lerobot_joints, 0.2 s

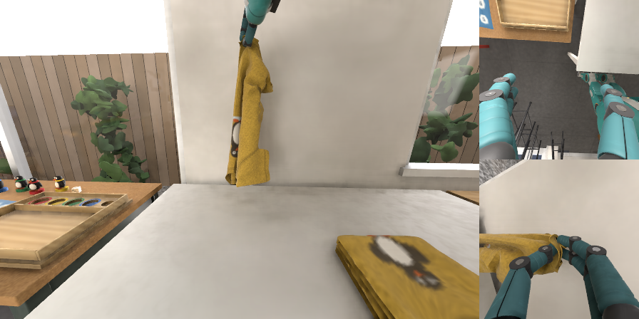R joints 119 34 -86 58 -119 42 -113, 755 16 517, 92 25 -32, 35 -9 93, 0, tips 0 -7 145, 12 5 147, -12 4 147. L joints 46 113 -16 103 -63 104 -70, 322 466 381, 0 0 -100, 0 -100 0, 126, tips 0 75 145, 12 -74 147, -12 -74 147. Torso joints 481. Base. Head 3 15. Camera 201 5 305, 96 5 -26, 5 -100 0
{"right_j1.pos": 119.1, "right_j2.pos": 33.6, "right_j3.pos": -85.9, "right_j4.pos": 57.9, "right_j5.pos": -119.3, "right_j6.pos": 41.7, "right_j7.pos": -112.6, "right_grip.pos": 0, "right_thumb_x.pos": 0.0, "right_thumb_y.pos": -7.0, "right_thumb_z.pos": 145.5, "right_index_x.pos": 11.5, "right_index_y.pos": 5.1, "right_index_z.pos": 146.6, "right_middle_x.pos": -11.5, "right_middle_y.pos": 4.5, "right_middle_z.pos": 146.6, "left_j1.pos": 45.8, "left_j2.pos": 112.8, "left_j3.pos": -16.4, "left_j4.pos": 103.3, "left_j5.pos": -63.3, "left_j6.pos": 104.5, "left_j7.pos": -70.2, "left_grip.pos": 100, "left_thumb_x.pos": 0.0, "left_thumb_y.pos": 75.1, "left_thumb_z.pos": 145.4, "left_index_x.pos": 11.5, "left_index_y.pos": -74.1, "left_index_z.pos": 146.5, "left_middle_x.pos": -11.5, "left_middle_y.pos": -74.1, "left_middle_z.pos": 146.5, "t1.pos": 481.0, "forward.pos": 0.0, "left.pos": 0.0, "turn_left.pos": 0.0, "pan.pos": 3.1, "tilt.pos": 15.0}

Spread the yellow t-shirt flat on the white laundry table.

{"right_j1.pos": 119.1, "right_j2.pos": 33.6, "right_j3.pos": -85.9, "right_j4.pos": 57.9, "right_j5.pos": -119.3, "right_j6.pos": 41.8, "right_j7.pos": -112.6, "right_grip.pos": 0, "right_thumb_x.pos": 0.0, "right_thumb_y.pos": 18.7, "right_thumb_z.pos": 130.5, "right_index_x.pos": 11.5, "right_index_y.pos": -14.9, "right_index_z.pos": 135.6, "right_middle_x.pos": -11.5, "right_middle_y.pos": -15.7, "right_middle_z.pos": 135.7, "left_j1.pos": 45.8, "left_j2.pos": 112.9, "left_j3.pos": -16.5, "left_j4.pos": 103.3, "left_j5.pos": -63.3, "left_j6.pos": 104.5, "left_j7.pos": -70.2, "left_grip.pos": 100, "left_thumb_x.pos": 0.0, "left_thumb_y.pos": 75.1, "left_thumb_z.pos": 145.4, "left_index_x.pos": 11.5, "left_index_y.pos": -74.1, "left_index_z.pos": 146.5, "left_middle_x.pos": -11.5, "left_middle_y.pos": -74.1, "left_middle_z.pos": 146.5, "t1.pos": 481.1, "forward.pos": 0.1, "left.pos": -0.2, "turn_left.pos": 0.0, "pan.pos": 3.1, "tilt.pos": 14.9}
